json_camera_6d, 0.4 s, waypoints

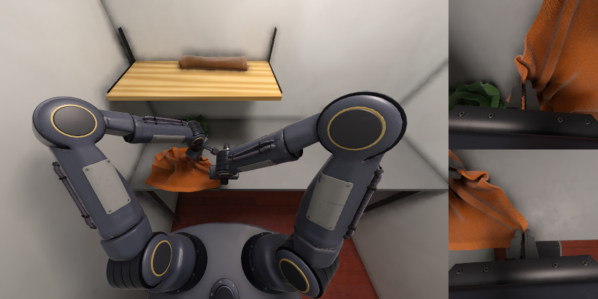R -9 124 667, -8 36 93, 100 2 8, 4. L -124 29 745, -6 40 92, -51 78 -37, 4. Base. Head 0 52. Camera 1468, 0 -61 -79
{"right": {"position": [-0.009, 0.124, 0.667], "rotation": [-0.006, -0.931, 0.365, 0.997, 0.023, 0.076], "gripper": 0.004}, "left": {"position": [-0.124, 0.029, 0.745], "rotation": [0.859, 0.488, -0.154, -0.509, 0.778, -0.369], "gripper": 0.004}, "base": [0.000, 0.000, 0.000], "head": [0.000, 0.908]}

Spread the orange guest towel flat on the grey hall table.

{"right": {"position": [0.034, 0.093, 0.639], "rotation": [-0.064, -0.950, 0.306, 0.993, -0.028, 0.119], "gripper": 0.000}, "left": {"position": [-0.122, 0.018, 0.701], "rotation": [0.957, 0.271, -0.109, -0.291, 0.903, -0.315], "gripper": 0.000}, "base": [0.000, 0.000, 0.000], "head": [0.002, 0.906]}
